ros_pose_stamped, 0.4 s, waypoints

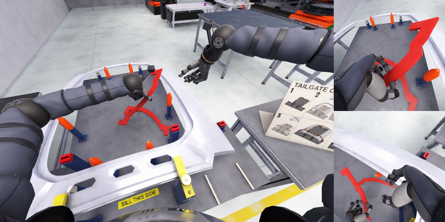R 616 -81 405, 8 78 -62, 40 -59 -70, 33, tips 15 23 124, 24 71 125, 6 71 126, -10 40 66, -21 39 60. L 613 113 268, 14 -38 -91, -74 -65 15, 19, tips 22 -23 107, 19 -68 109, 7 -45 63, -10 -43 56, -22 -41 51. Base. Head 0 50. Camera 128 0 739, 64 0 -77, 0 -100 0
right_pose: {position: {x: 0.6158, y: -0.0811, z: 0.4055}, orientation: {x: -0.883, y: -0.169, z: -0.124, w: 0.420}}
right_gripper: {position: 0.0330}
right_thumb: {thumb_x: 0.0153, thumb_y: 0.0231, thumb_z: 0.1244}
right_index: {index_x: 0.0236, index_y: 0.0708, index_z: 0.1254}
right_middle: {middle_x: 0.0064, middle_y: 0.0714, middle_z: 0.1257}
right_ring: {ring_x: -0.0098, ring_y: 0.0401, ring_z: 0.0663}
right_little: {little_x: -0.0209, little_y: 0.0393, little_z: 0.0595}
left_pose: {position: {x: 0.6128, y: 0.1125, z: 0.2682}, orientation: {x: 0.897, y: -0.390, z: 0.145, w: 0.149}}
left_gripper: {position: 0.0186}
left_thumb: {thumb_x: 0.0216, thumb_y: -0.0230, thumb_z: 0.1073}
left_index: {index_x: 0.0193, index_y: -0.0685, index_z: 0.1092}
left_middle: {middle_x: 0.0066, middle_y: -0.0447, middle_z: 0.0631}
left_ring: {ring_x: -0.0101, ring_y: -0.0433, ring_z: 0.0559}
left_little: {little_x: -0.0217, little_y: -0.0415, little_z: 0.0512}
base: {forward: 0.0000, left: 0.0000, turn_left: 0.000}
head: {pan: 0.001, tilt: 0.874}

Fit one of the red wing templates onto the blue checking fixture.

right_pose: {position: {x: 0.6251, y: -0.0522, z: 0.4059}, orientation: {x: -0.872, y: -0.063, z: -0.083, w: 0.479}}
right_gripper: {position: 0.0295}
right_thumb: {thumb_x: 0.0153, thumb_y: 0.0242, thumb_z: 0.1241}
right_index: {index_x: 0.0236, index_y: 0.0686, index_z: 0.1250}
right_middle: {middle_x: 0.0064, middle_y: 0.0694, middle_z: 0.1250}
right_ring: {ring_x: -0.0098, ring_y: 0.0401, ring_z: 0.0666}
right_little: {little_x: -0.0209, little_y: 0.0383, little_z: 0.0595}
left_pose: {position: {x: 0.6124, y: 0.0394, z: 0.3297}, orientation: {x: 0.933, y: -0.242, z: 0.152, w: 0.220}}
left_gripper: {position: 0.0034}
left_thumb: {thumb_x: 0.0225, thumb_y: -0.0439, thumb_z: 0.0984}
left_index: {index_x: 0.0210, index_y: -0.0474, index_z: 0.0966}
left_middle: {middle_x: 0.0066, middle_y: -0.0448, middle_z: 0.0631}
left_ring: {ring_x: -0.0104, ring_y: -0.0427, ring_z: 0.0560}
left_little: {little_x: -0.0210, little_y: -0.0406, little_z: 0.0520}
base: {forward: 0.0001, left: 0.0000, turn_left: 0.000}
